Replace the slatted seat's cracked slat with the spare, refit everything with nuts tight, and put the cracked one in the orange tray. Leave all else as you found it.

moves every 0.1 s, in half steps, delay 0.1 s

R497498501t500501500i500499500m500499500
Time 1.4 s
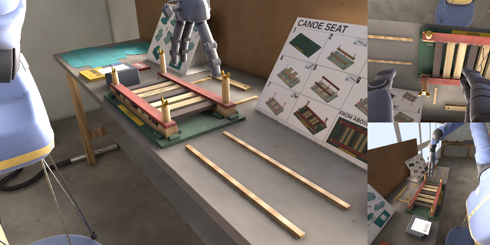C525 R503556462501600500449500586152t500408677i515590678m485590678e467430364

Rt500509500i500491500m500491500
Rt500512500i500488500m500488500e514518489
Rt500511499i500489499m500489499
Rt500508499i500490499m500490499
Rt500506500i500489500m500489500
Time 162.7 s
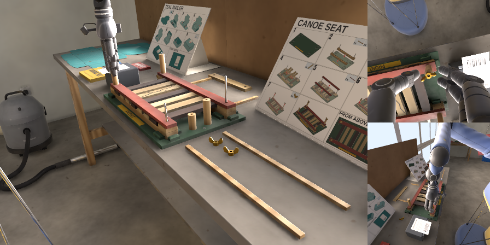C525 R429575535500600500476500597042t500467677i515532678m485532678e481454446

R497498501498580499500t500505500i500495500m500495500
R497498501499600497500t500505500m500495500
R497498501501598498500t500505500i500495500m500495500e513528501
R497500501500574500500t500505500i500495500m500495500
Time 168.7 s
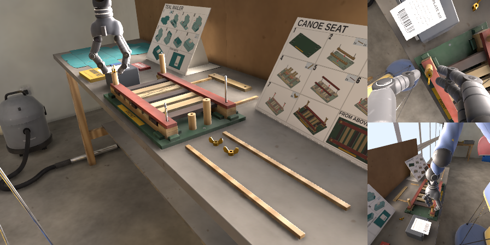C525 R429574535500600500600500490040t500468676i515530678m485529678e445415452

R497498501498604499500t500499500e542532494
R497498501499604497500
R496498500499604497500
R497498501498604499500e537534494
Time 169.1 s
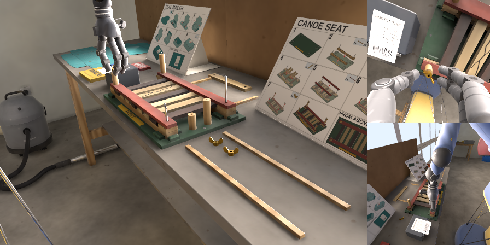C525 R429574535500600500566500425043t500467677i515532678m485532678e453421450

R497498501500604500500
R497500501501604498500
R497498501499604497500e534534497
R497498501498602499500
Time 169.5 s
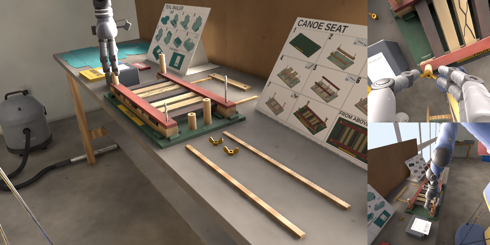C525 R429574535500600500497500400043t500466677i515532678m485532678e461428448

R497498501498602499500e529532499
R497500501500604500500
R497498501500604500500e527536498
R496498500498604499500
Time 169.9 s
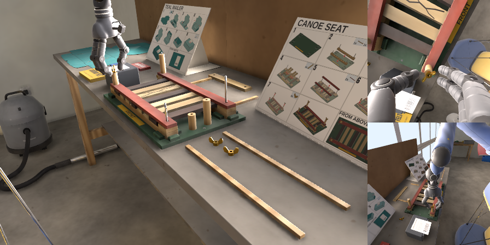C525 R429574535500600500430500429043t500466677i515532678m485532678e467434447

R496498500498604499500e522532501
R497498501498600499500
R497498501498566499500
R497498501501528498500
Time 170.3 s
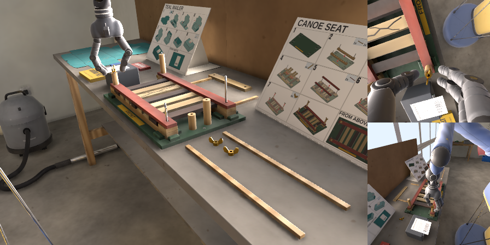C525 R429574535500600500400500495043t500466677i515532678m485532678e473442447

hold
hold
R498498504498520499500t500503500i500496500m500496500
R501496509498542499500t500505500i500494500m500495500
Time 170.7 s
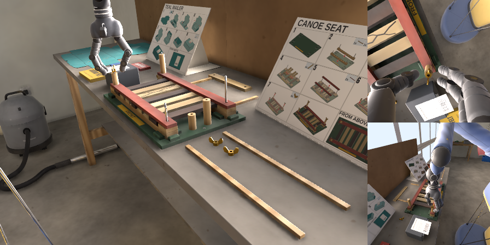C525 R429574535501600500400501503042t500467677i515531678m485531678e473442447

R501496513500556500500t500505500m500495500e509520504
R502494512500560500500t500505500i500494500m500495500e510518502
R502494512500562500500t500505500i500494500m500495500e509520504
R501494513500560500500t500505500i500494500m500495500e510522507
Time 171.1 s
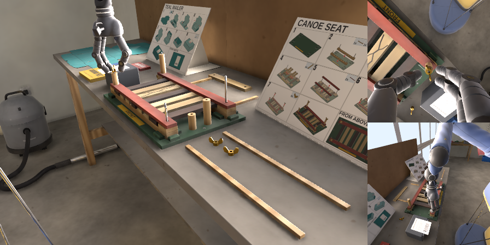C525 R430574537500600500408500538030t500473676i515525678m485525678e475445447

R500496511500556500500t500505500i500494500m500495500e508522506
R501496509500546500500t500505500i500494500m500495500
R499496506500528500500t500505500i500494500m500495500
Rt500505500i500494500m500495500
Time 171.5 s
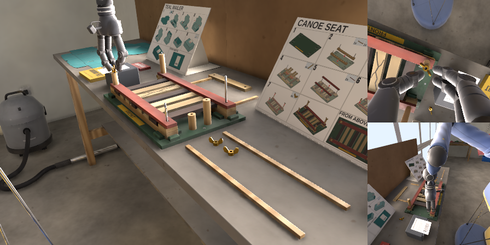C525 R431573539500600500429500570015t500480676i515517678m485519678e476449448

Rt500505500i500494500m500495500
Rt500505500i500494500m500495500
Rt500505500i500494500m500495500
Rt500505500i500495500m500495500
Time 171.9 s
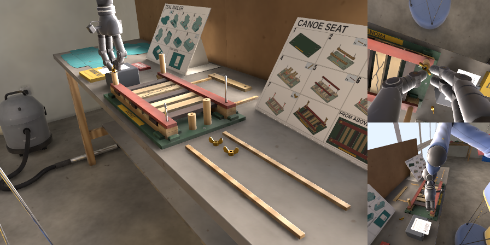C525 R431573540500600500429500571005t500485677i515511679m485514678e476449448

Rt500505500m500495500
Rt500505500m500495500
Rt500506497i500493497m500496498
Rt500512493i500488494m500492495
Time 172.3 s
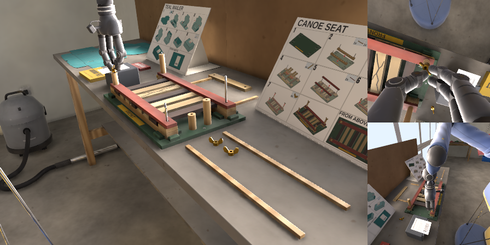C525 R431573540500600500429500571000t500489677i515508679m485507678e476449448

Rt500517490i500484492m500488493
Rt500512493i500486493m500492496
Rt500506497i500490496m500497499
R496498500500496500500t500504499i500492497m500500501
R494498499500478500500
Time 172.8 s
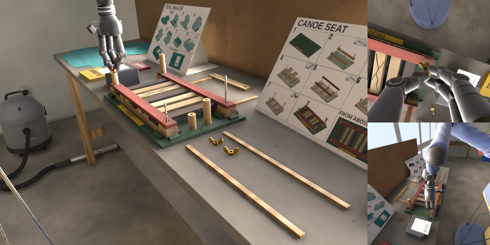C525 R431573540500600500429500570000t500492675i515507678m485504675e476449448

R489498500501454498500t500506498m500498500
R485498500501426498500t500508496i500490495m500496498e480476511
R483498499500408500500t500509496i500488495m500495498e473468512
R482498497500398500500t500511495i500487494m500494497e472466510
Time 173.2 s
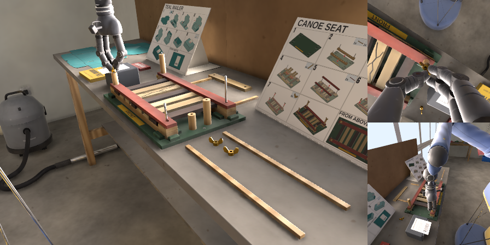C525 R429573540500600500407500538000t500492675i515507678m485504676e473444450

R482498492500396500500t500513494i500485493m500493496e477470503
R485498489500396500500t500514493i500484493m500492496e478470501
R488498488500400500500i500484492e478470499
R490498489500406500500t500514493i500483492m500491496e481472498
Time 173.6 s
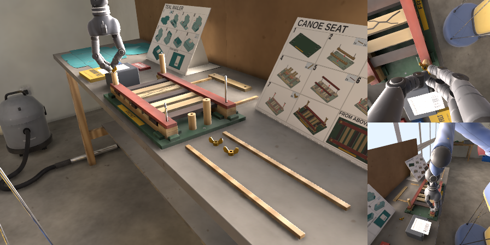C525 R426573538500600500406500465000t500493675i515506678m485503675e468437450

R491498490500422500500e486476496
R494494493500452500500e491484496
R496490498e498492495
R497486501t500512494i500485493m500493497e501496494
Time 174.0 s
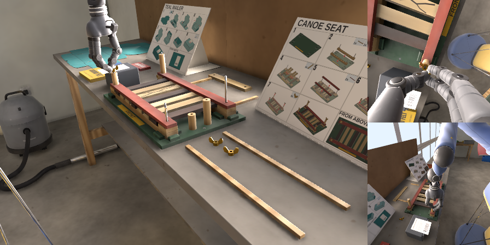C525 R425572536500600500432500427000t500493675i515506678m485503675e465433449

R499484502t500507497i500489495m500498499e500494496
R497488501t500504499i500491497m500499500
hold
Rt500505498i500491496
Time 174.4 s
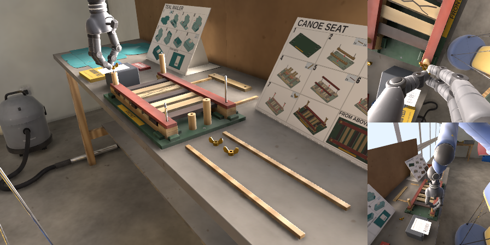C525 R425570536500600500432500427000t500492675i515506678m485504676e465431448

hold
hold
R502478505500506500500
R506462511500514500500
R516468529500530500500
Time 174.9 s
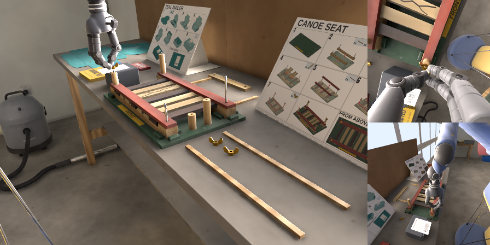C525 R425568537500600500429500429000t500492676i515506679m485504676e464430447

R526488546500550500500
R542502568500576500500e506540537
R553506584498596499500t500507496i500490495m500497498e505552548
R559508595499608497500t500509496i500488495m500496498e506564557
